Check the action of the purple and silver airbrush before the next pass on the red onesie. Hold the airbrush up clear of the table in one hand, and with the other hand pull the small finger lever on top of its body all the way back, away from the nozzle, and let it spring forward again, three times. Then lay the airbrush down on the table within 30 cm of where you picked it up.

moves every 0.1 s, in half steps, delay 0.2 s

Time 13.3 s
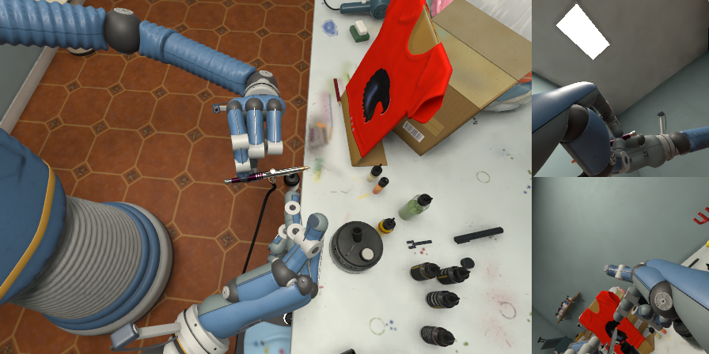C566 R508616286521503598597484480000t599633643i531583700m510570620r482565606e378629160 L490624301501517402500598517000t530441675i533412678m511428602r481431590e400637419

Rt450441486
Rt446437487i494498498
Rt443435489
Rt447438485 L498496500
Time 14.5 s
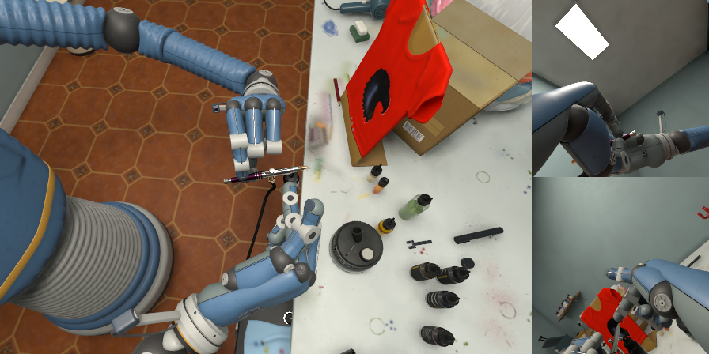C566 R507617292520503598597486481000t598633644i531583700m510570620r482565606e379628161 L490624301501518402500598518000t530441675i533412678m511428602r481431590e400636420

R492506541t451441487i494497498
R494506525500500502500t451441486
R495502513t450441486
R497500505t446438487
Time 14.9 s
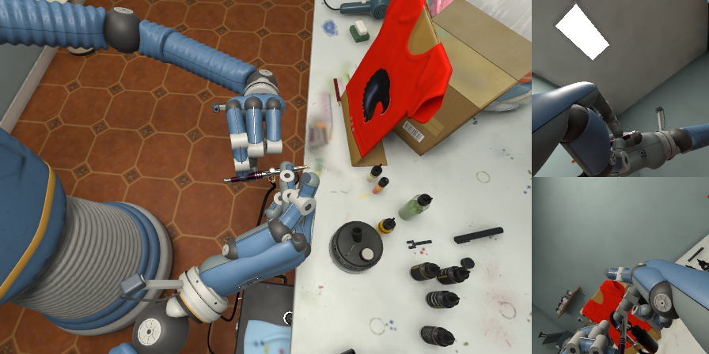C566 R506619302519504598597488481000t601634641i531583700m510570620r482565606e384626166 L490624301501518402500598518000t530441675i533412678m511428602r481431590e400636420

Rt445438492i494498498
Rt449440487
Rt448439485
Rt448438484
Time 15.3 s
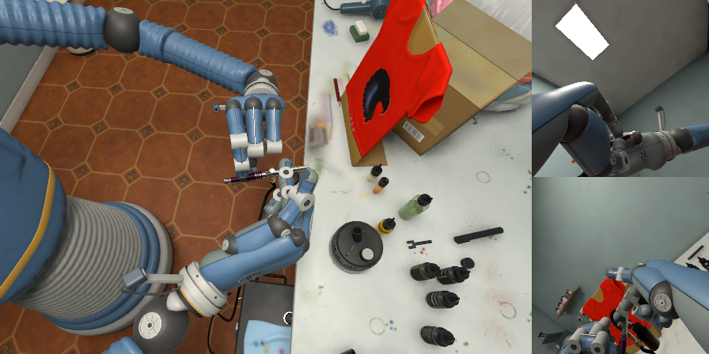C566 R506619303519504598598488481000t598633644i531582700m510570620r482565606e384626167 L490624301501518402500598518000t530441675i533412678m511428602r481431590e400636420

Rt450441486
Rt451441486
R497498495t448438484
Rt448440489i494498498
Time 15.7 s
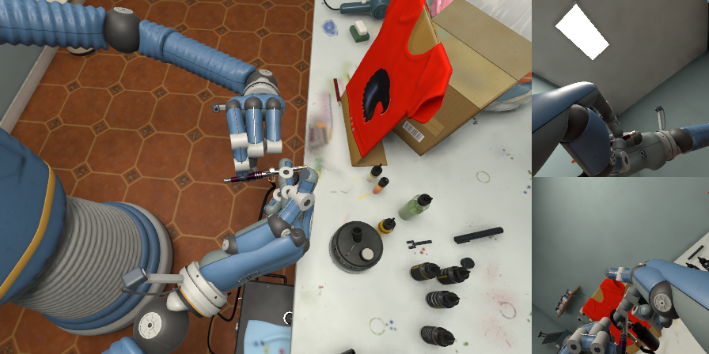C566 R506619303519504598598488481000t599633643i531582700m510570620r482565606e384626167 L490624301501518402500598518000t530441675i533412678m511428602r481431590e400636420

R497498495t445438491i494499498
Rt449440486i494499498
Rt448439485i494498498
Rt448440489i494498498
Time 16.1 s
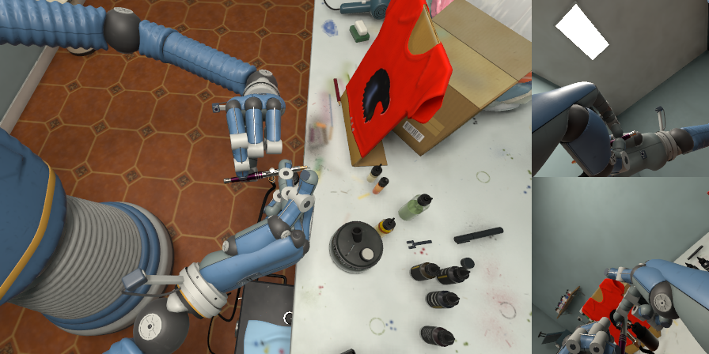C566 R506620303519504598598488481000t601634641i531582700m510570620r482565606e384626167 L490624301501518402500598518000t530441675i533412678m511428602r481431590e400636420

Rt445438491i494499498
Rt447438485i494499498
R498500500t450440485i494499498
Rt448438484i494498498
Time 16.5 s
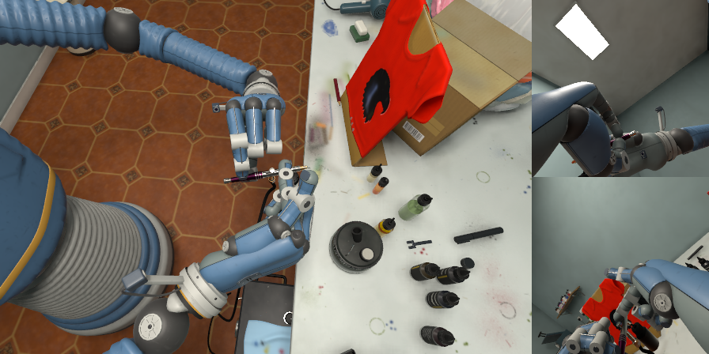C566 R506620303519504598598488481000t598633644i531582700m510570620r482565606e384626167 L490624301501517402500598517000t530441675i533412678m511428602r481431590e400636420

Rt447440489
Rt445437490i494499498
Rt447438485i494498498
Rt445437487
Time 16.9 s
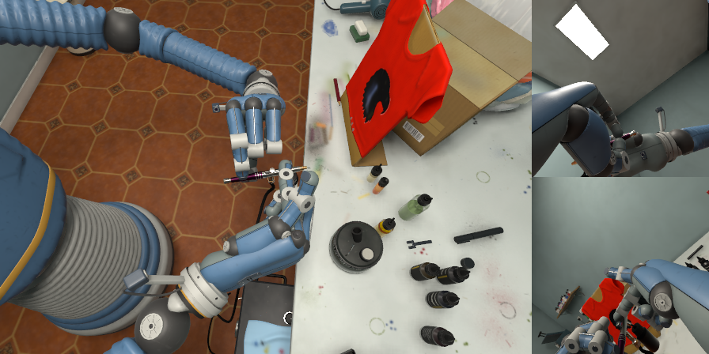C566 R506620303519504598598488481000t601634641i531582700m510570620r482565606e384627167 L490624301501518402500598518000t530441675i533412678m511428602r481431590e400636420

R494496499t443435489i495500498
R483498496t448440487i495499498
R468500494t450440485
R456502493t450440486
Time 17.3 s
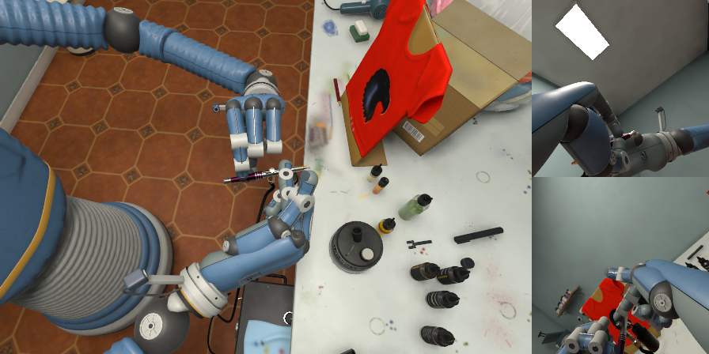C566 R505620303519504598598488481000t598633644i531582700m510570620r482565606e384627167 L490624301501517402500598517000t530441675i533412678m511428602r481431590e400636420

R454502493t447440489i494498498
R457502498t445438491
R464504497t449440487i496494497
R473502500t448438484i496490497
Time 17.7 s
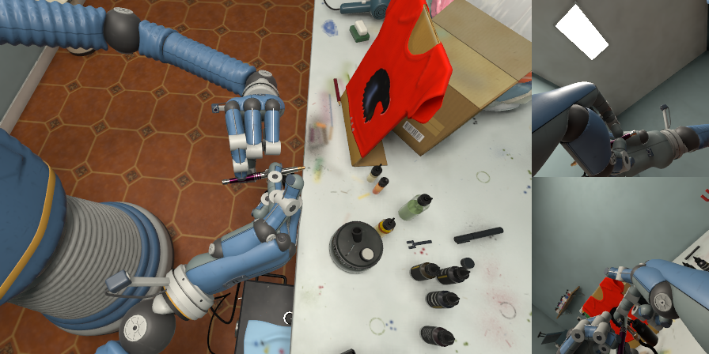C566 R499621301520504598597488480000t598633644i530587701m510570620r482565606e381627162 L489624301501518402500598518000t531441675i533413677m511428602r481431590e400637420

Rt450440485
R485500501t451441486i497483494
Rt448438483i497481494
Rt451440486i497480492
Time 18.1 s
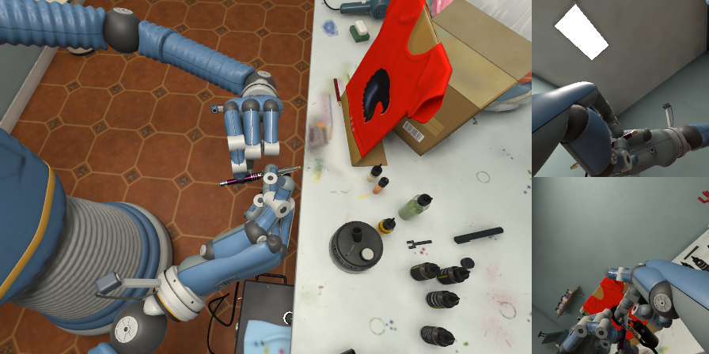C566 R497621301520504598597488480000t598633644i529590702m510570620r482565606e380627161 L489624301501517402500598517000t534441676i533413677m511428602r481431590e400637420

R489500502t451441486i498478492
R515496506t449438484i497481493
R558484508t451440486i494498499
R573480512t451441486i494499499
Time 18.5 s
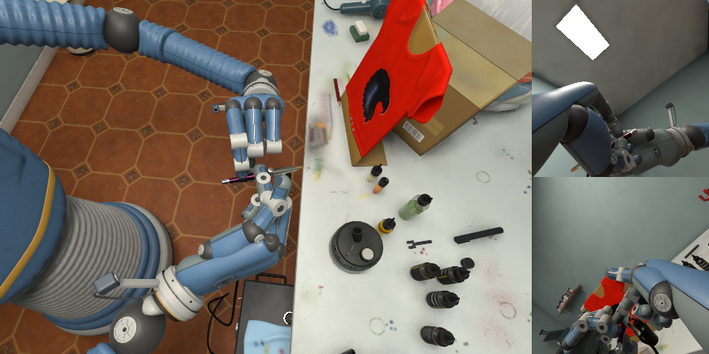C566 R496621302519504598598488481000t598633644i532575698m510570620r482565606e380628161 L490624301501517402500598517000t534442676i533413677m511428602r481431590e400636420

R566484508t448439484i493504501
R541490502t448439485
Rt450441487i494497498
R484498498t451441485i494499499
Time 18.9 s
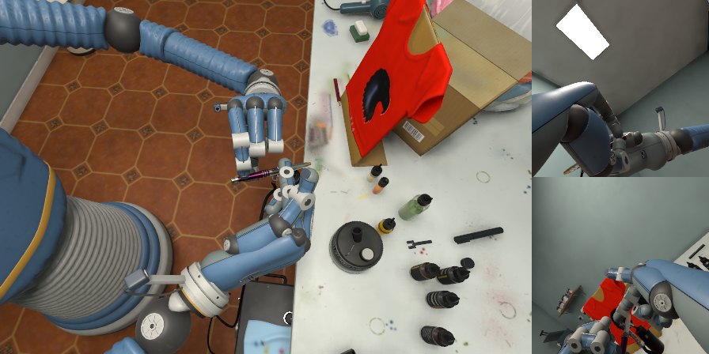C566 R507620304518504598598488483000t598633644i531583700m510570620r482565606e384627167 L490624301501517402500598517000t530441676i533413677m511428602r481431590e401636419

R460502496t451441486i494495498
R448506493t448439488i494496498
R446506493t445438491
R456504495t450440487i495494497
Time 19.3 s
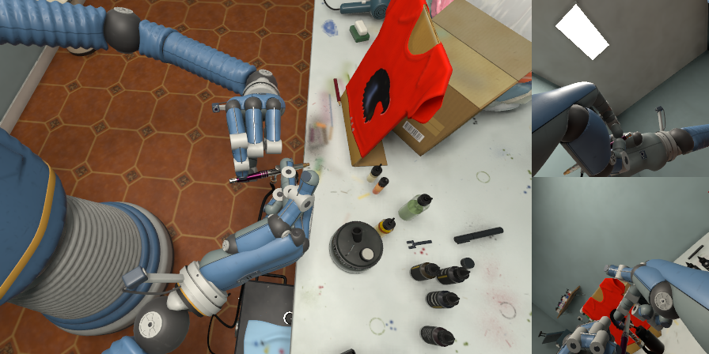C566 R503620303520504598597488481000t599633643i530585701m510570620r482565606e383626165 L490624301501518402500598518000t530441676i533413677m511428602r481431590e400636420

R464502497t448438484i495491497
R476502496t448440489i495490496
Rt445437490i495492497
R494496499t447437485i495495498
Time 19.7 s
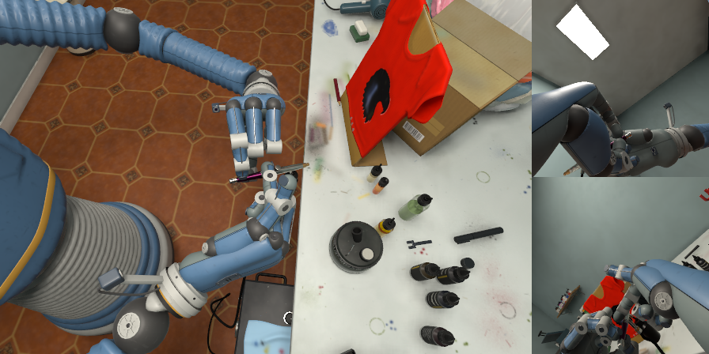C566 R497621302520504598597488481000t599633643i531582700m510570620r482565606e380627162 L490624301501517402500598517000t530441676i533413677m511428602r481431590e400636420

Rt450440486
Rt451440485i494499499
Rt448438484i494499499
Rt446437486i495495498
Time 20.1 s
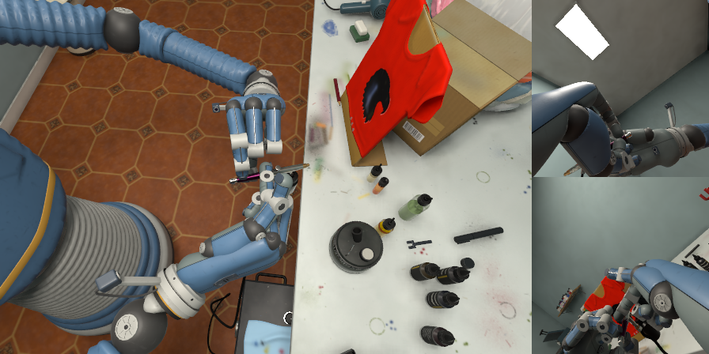C566 R496621303519504598598488481000t600634641i530585701m510570620r482565606e380627162 L490624301501517402500598517000t530441676i533413677m511428602r481431590e400636419

R499492498t445437491
R503480495498498501500t450440487
R512470495493496504500t451440485
R524464496488492507500t451440485
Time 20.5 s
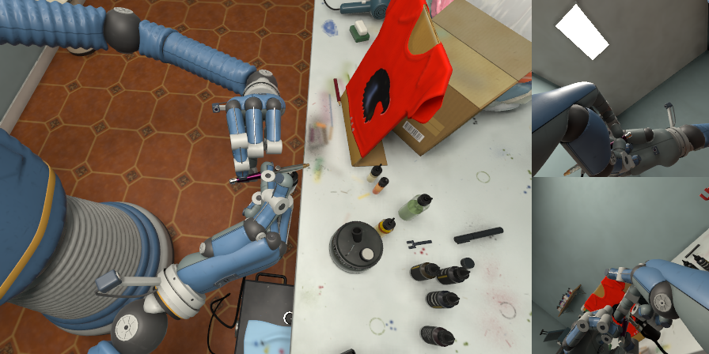C566 R496621302519504598598488481000t598633644i530586701m510570620r482565606e380627162 L490624301501517402500598517000t530441676i533413677m511428602r481431590e400636419

R533468500481488512500t448439488i495494497
R544478505478486515500t440434493
R551486509475486517500t442434491i495497499
R549502510476488515500t449439487
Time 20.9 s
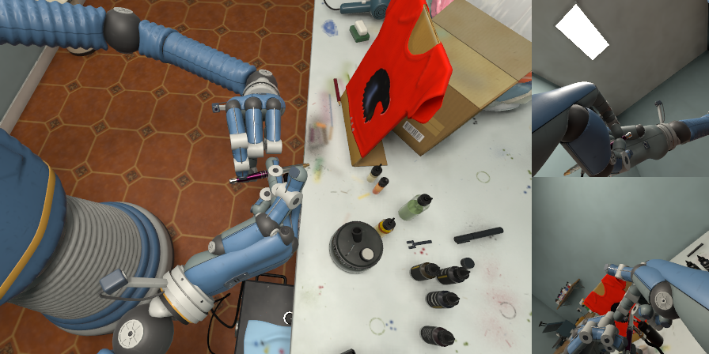C566 R500617303513510599599492487000t601634640i531583700m510570620r482565606e385614160 L490624301501517402500598518000t530441676i533413677m511428602r481431590e400636420

R542516514479492509500t451439485
R524526512486496507500t451439485i496492497
R507530512t451439484
R496524507t449438484
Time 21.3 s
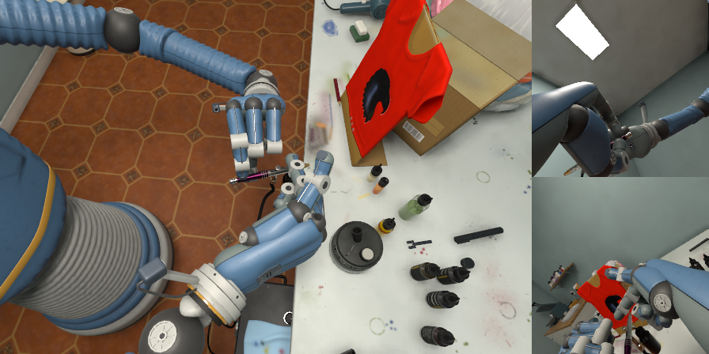C566 R509619305504523597600500496000t597633644i530586701m510570620r482565606e395590167 L490624301501517402500598517000t530441676i533413677m511428602r481431590e400636420

R492518506t448439488i495492497
Rt443435489i496493497
Rt447436484
Rt451439485i496492497
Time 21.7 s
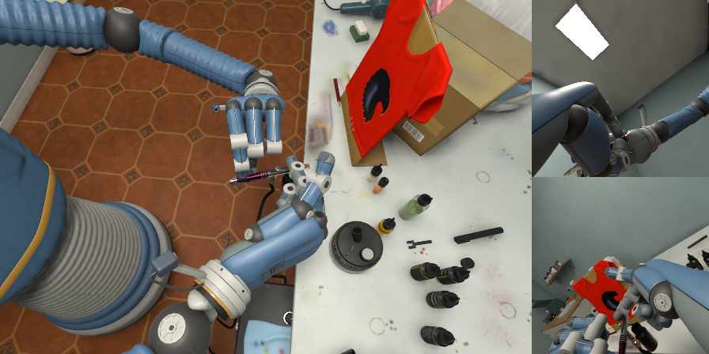C566 R509623307504524597600500496000t597633644i530584700m510570620r482565606e396591168 L490624301501518402500598518000t530441676i533413677m511428602r481431590e400636420

Rt449437484i495496498 Li503514493
Rt449437483i495495497
Rt451439485i495493497
R487496495t449438484
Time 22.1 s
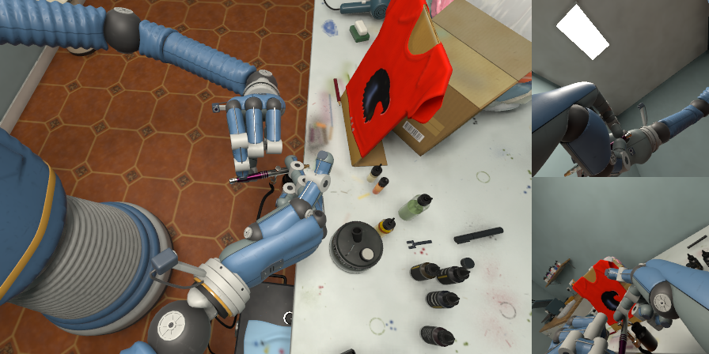C566 R509623307504525597600500496000t597633644i531583700m510570620r482565606e396591168 L490624301501517402500598517000t530441676i534413678m511428602r481431590e400636420

R473494491t449437484i495493497
R460492488t451439485i495492496
R453492489t449438484i495491496
R460496488t449437484i495492497
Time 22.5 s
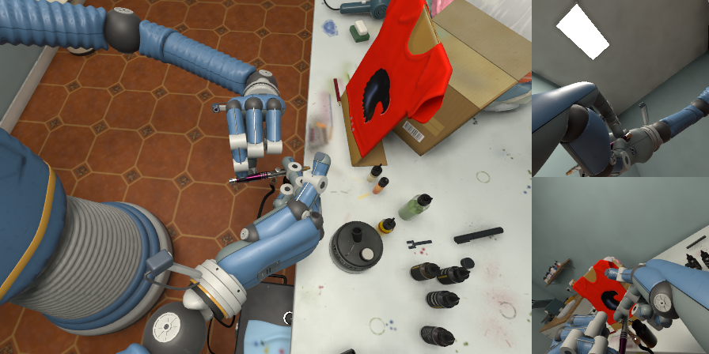C566 R506623306505525597600500495000t597633644i531581699m510570620r482565606e394590166 L490624301501517402500598517000t531441676i534413678m511428602r481431590e400636420

R465498491t452439485i495489496
R474498496t449438484i496486495
R482498498t447436486i496482493
Rt446437491i497480493
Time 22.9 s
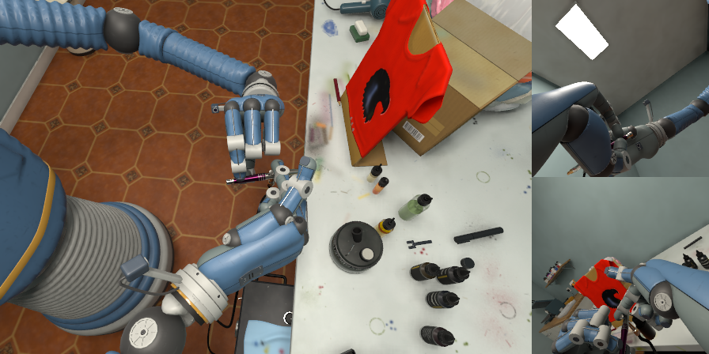C566 R501622304505525597600500494000t602635639i530587701m510570620r482565606e392589162 L489624301501517402500598517000t533442676i535414678m511428602r481431590e400637420

Rt450439487i501476491
Rt449437484i505471490
Rt451440486i502474490
Rt451440486i501477491
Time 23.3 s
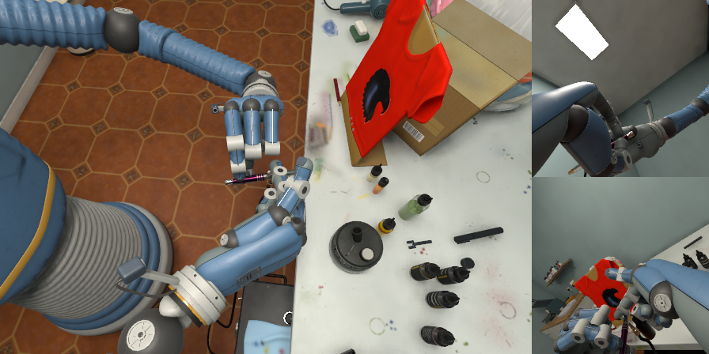C566 R500622304505525597600500495000t597633644i530586701m510570620r482565606e392589162 L489624301501517402500598517000t534442676i535414678m511428602r481431590e400637420

R499500504t449437484i501478492 Lt497483491i501512493
R515500508t449438484i500472488
R530500512t451440486i501478492
R540498512t451440485i498481492
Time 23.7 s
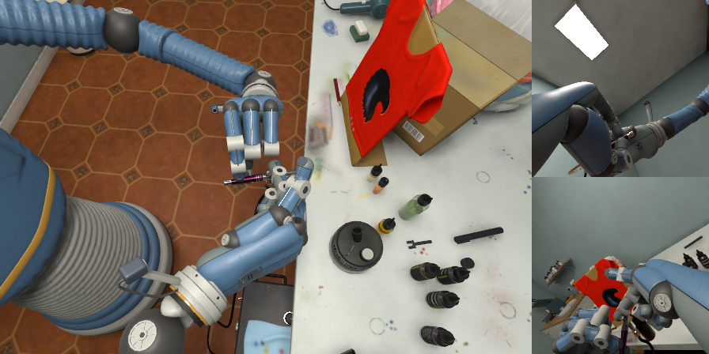C566 R501623304504525597600500495000t597633644i530584701m510570620r482565606e392589162 L489624300501517402500598517000t534442676i533414677m511428602r481431590e400637420

R541498510t449441486i492485493
R532500506t448439488i499487494
R518498502t445437491i498492496
Rt446438489i494503500
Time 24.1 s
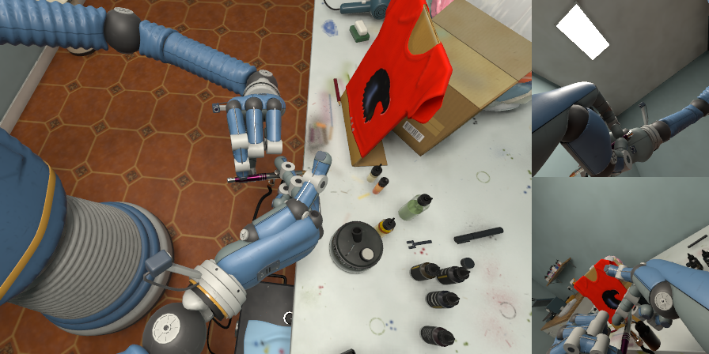C566 R508623307503525597600500497000t601634640i533571696m510570620r482565606e395590167 L490624301501517402500598517000t533442676i533414678m511428602r481431590e400636419

Rt444437491i493509502
Rt449438486i493510503
Rt448437484i493511503
Rt448437483i494499500
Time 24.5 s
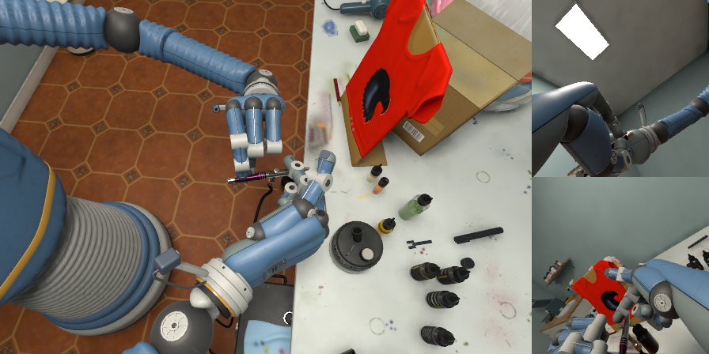C566 R509623307504525597600500496000t597633644i531581699m510570620r482565606e396590169 L490624301501518402500598518000t533442676i533414678m511428602r481431590e400636420

R493496494496504499500t449437483
R484496488492510498500t451440486i495494498 Lt497483491
R473494483490510498500t451439485i495494498
R466494486t451440485i495494498
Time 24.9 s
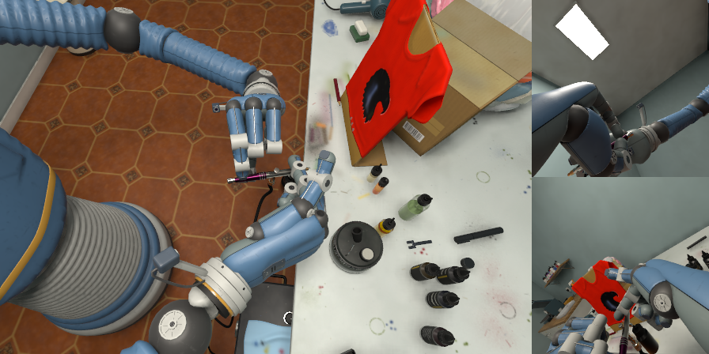C566 R509623307505525597600500495000t597633644i530586701m510570620r482565606e396590169 L490624301501517402500598517000t533442676i533414678m511428602r481431590e400636420

R461496490496502499500t451439485i495491497
R459496492t449438484i495490496
R459498492t451440486i495490496
R463496493t451440485i496488495
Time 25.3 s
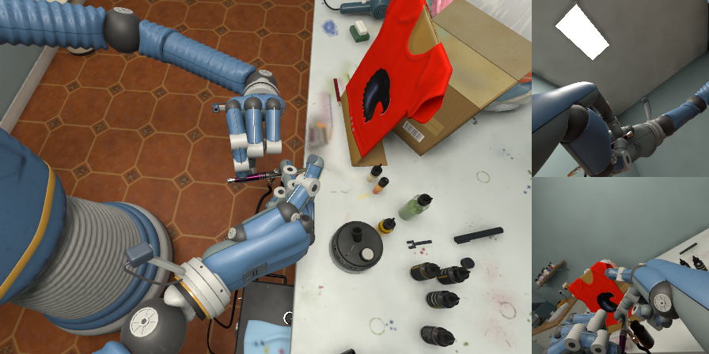C566 R504623304511529595599498489000t597633644i530587701m510570620r482565606e393582164 L490624301501517402500598517000t533442676i533414678m511428602r481431590e400636420

R472498495t449438484i497483494
R480498497t449438484i497480493
Rt452440485i498478492
Rt452440486i497480493
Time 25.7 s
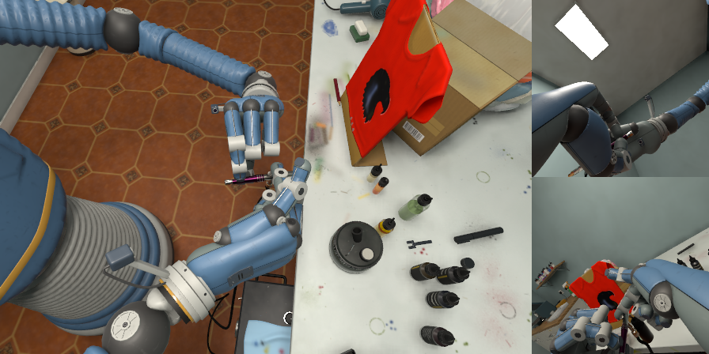C566 R500623303511529595599498489000t597633644i529589702m510570620r482565606e392581161 L489624300501517402500598517000t533442676i533414678m511428602r481431590e400637420

Rt449438488i497479492
Rt446437490i498478492
R499500504t450439487i499476491 Lt496483491
R515500506t449438488i503472490
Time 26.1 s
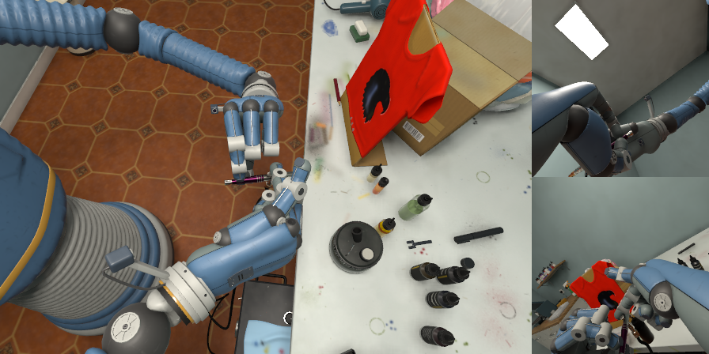C566 R500622303510529595599498490000t600634641i530588701m510570620r482565606e392581161 L489624300501517402500598517000t533442676i533414678m511428602r481431590e400637420

R531500510t446437491i502475490
R543500510t447437488i498471487
R544494496t442434489i500484493
R541484477t444435487i497489495
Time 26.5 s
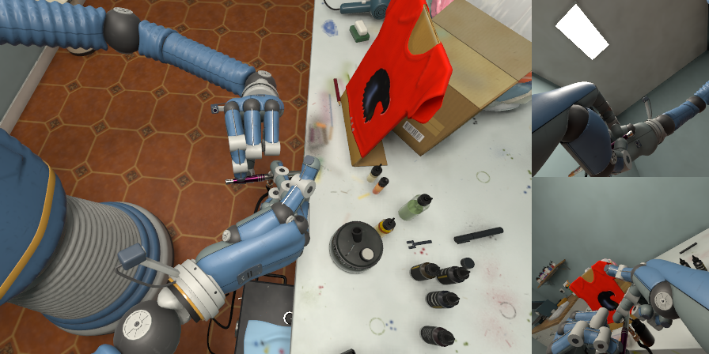C566 R505623305509529595600499491000t602635640i534573697m510570620r482565606e394582165 L489624301501517402500598517000t533442676i533414678m511428602r481431590e400637420

R537470443t444436491i492492496
R532456411t449439487i500489496
R520452385496502499500t448437484i494503500 L502500499504498501500
R505456371490500500500t450439485i493506501 L514508501507494504500
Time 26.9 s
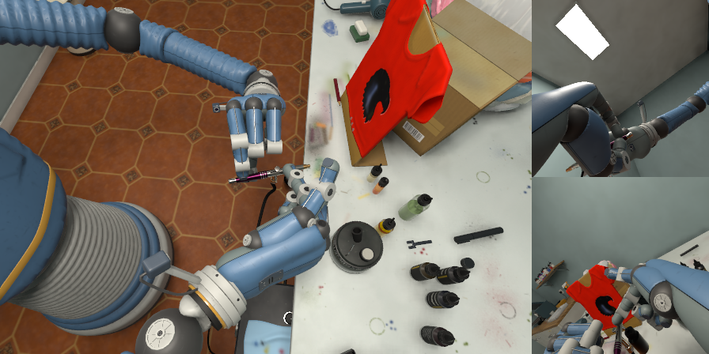C566 R512620298509529595600499491000t598633644i532572697m510570620r482565606e394581164 L490624301501517402500598517000t530441676i533413678m511428602r481431590e400636420

R486464371483498502500t450440486i495502499 L534518504516490510500
R471472374475498502500t448438484i494501499 L550528506523484516500
R463476375471498501500t448438484i494499498 L562534509530480522500
R454480376467498502500t450440486 L562536509534478523500
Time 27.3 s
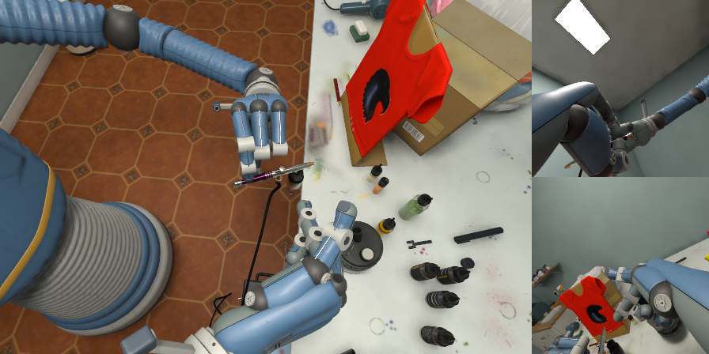C566 R512615279509535593600499491000t598633644i531582700m510570620r482565606e388574157 L494627301504523403496597523000t530441676i533413678m511428602r481431590e401635421

R454486384468496503500t451440485 L558532508536476523500
R455488396472496504500t451441486 L554530505536476523500
R463492417479496503500t448439488i494498498 L552526505536474523500
R470494437483496502500t443436494i494499498 L550526504536474523500
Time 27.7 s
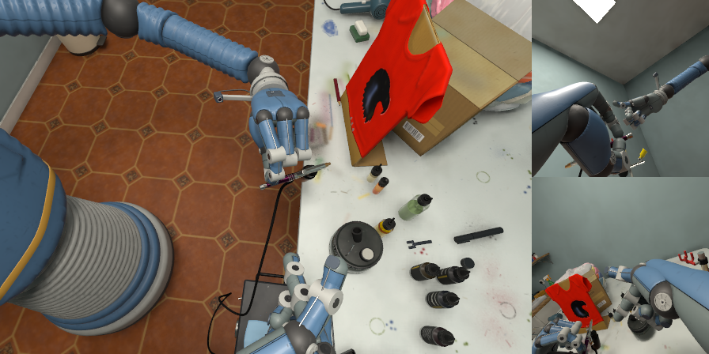C566 R505613258509550586600497491000t604635638i531583700m510570620r482565606e377555148 L505634303510541409479590539000t530441676i533413678m511428602r481431590e402628425

R481496458t441434491i495500498 L550524506536474523500
R488498481t443435487 L548524506536476521500
Rt444436490i496501499 L549524504536476521500
Rt446437485i495500498 L549524502536476521500
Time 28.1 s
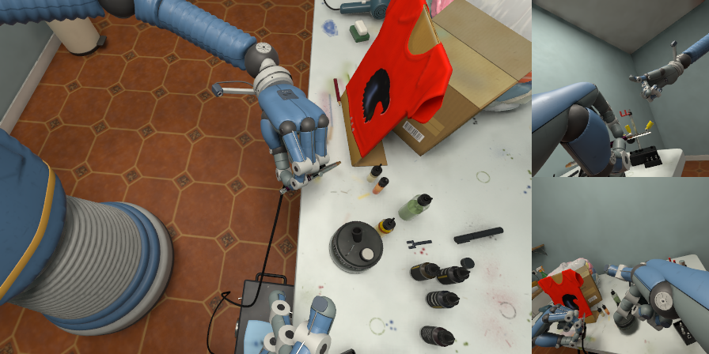C566 R501612247508557582600498492000t600633642i531582700m510570620r482565606e369547145 L515642304513562423458574552000t530441676i533413678m511428602r481431590e405613430

Rt449440486 L549524502536474521500
Rt448437483i495499498 L550522504536476521500
Rt448438484i495499498 L551522502536476521500
Rt448438484i495499498 L553524503536476523500
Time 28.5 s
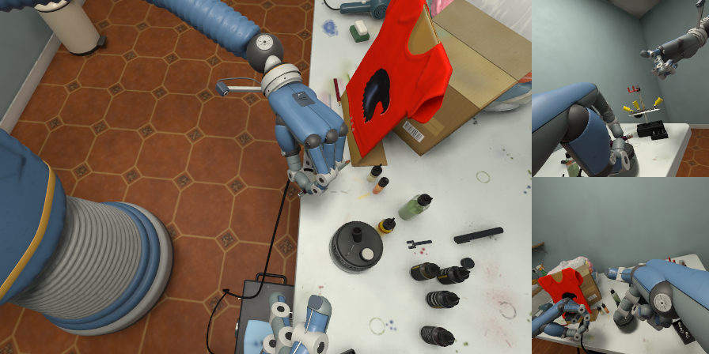C566 R501613247507557582600498493000t598633644i531583700m510570620r482565606e369546145 L524648305512578438441556559000t529441675i533413678m511428602r481431590e412595427

Rt448437483i495498498 L553528503538476522500
Rt450440486 L555530503538476522500
Rt450440485 L555534503540476520500
Rt450441486 L555540503540476520500
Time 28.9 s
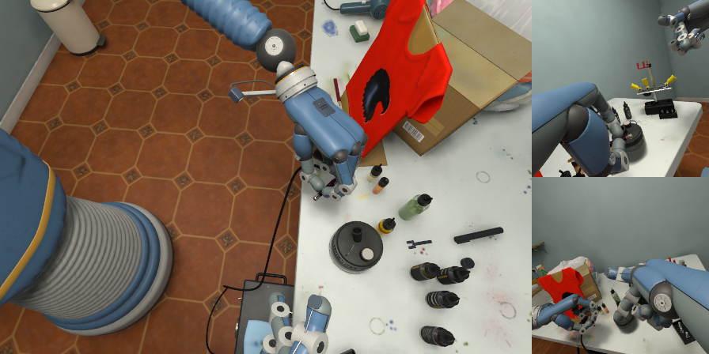C566 R501613247507557582600498493000t598633644i531583700m510570620r482565606e369546145 L533655306506589455427535559000t529440675i533413678m511428602r481431590e419576414

Rt450440485i494498498 L551550502540476520500
Rt450440485i494498498 L547562501538476520500
Rt448438485i494498498 L539570499535478517500
Rt448438484i494498498 L528578496526484511500i503514491
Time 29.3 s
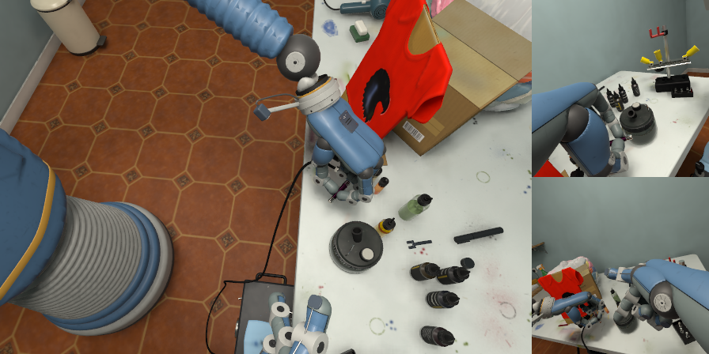C566 R501613247507557582600498493000t598633644i531583700m510570620r482565606e369546145 L542665308497597475416511554000t527440675i533413678m511428602r481431590e426566390

Rt451441487i494498498 L515576498517490504500
Rt451441486i494498498 L504572499
Rt448439485i494497498 L500562502
Rt448440489 L495550503
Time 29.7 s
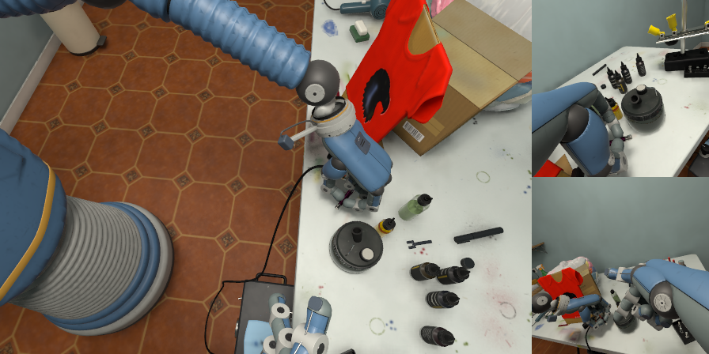C566 R501613246507557582600498493000t601634641i531583700m510570620r482565606e369546145 L546678308491598485412499548000t527440675i533412678m511428602r481431590e428575374

Rt445438491i494499498 L495538503
Rt449439486i494498498 L493528502
Rt448438485 L494520501
Rt448440489i494498498 L494516501
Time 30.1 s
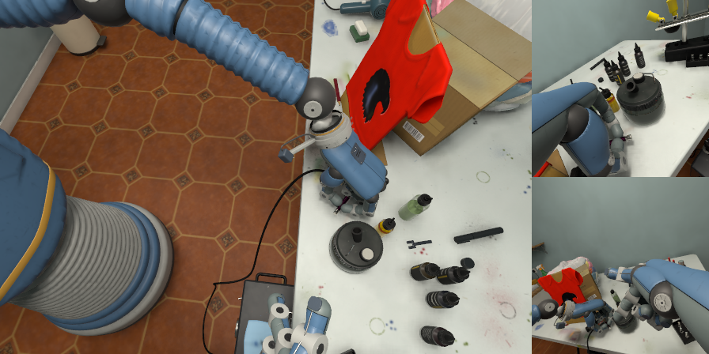C566 R501613246507557582600498493000t601634641i531582700m510570620r482565606e369546145 L546686308492599486412500548000t527439674i533412678m511428602r481431590e429580372

Rt445438491i494499498 L493510502
Rt447438485
Rt450440485 Lt504486494
Rt448438484
